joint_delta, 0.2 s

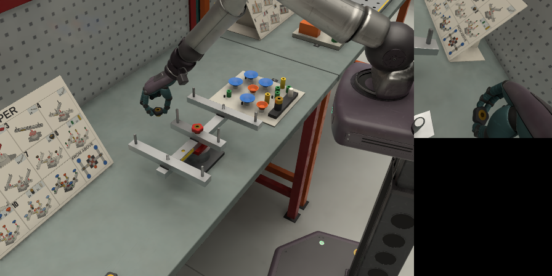R joints -9 65 -19 80 -85 -28 77, 680 27 91, 0 -1 -100, 92 40 0, 26, tips 15 26 124, 24 67 125, 6 67 125, -10 43 56, -22 42 51. Torso joints 864. Base. Camera 151 988 909, 27 -71 -65, -94 -35 0

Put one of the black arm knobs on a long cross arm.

R502501499498498497501486t502521494i498491498m500489496r500500500l500500500 B489529500
